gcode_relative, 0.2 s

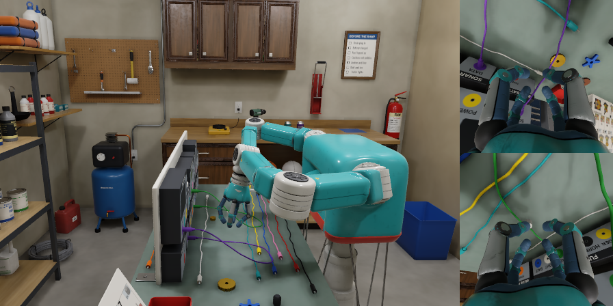R 404 -195 86, 25 -4 -97, 97 9 24, 31, tips 0 -22 123, 22 0 123, 0 22 123, -22 0 123. L 436 186 163, 20 10 -97, -95 25 -17, 32, tips 0 22 123, 23 0 123, 0 -22 123, -22 0 123. Base. Camera 488 1165 626, -4 -97 -24, -100 4 2

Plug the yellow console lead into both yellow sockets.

T1 G91 G1 X-12.6 Y-52.3 Z0.2 A-0.2 B0.8 C-6.6 S31.3
T2 G91 G1 X-13.1 Y-10.2 Z-11.7 A-0.1 B0.2 C7.1 S31.6
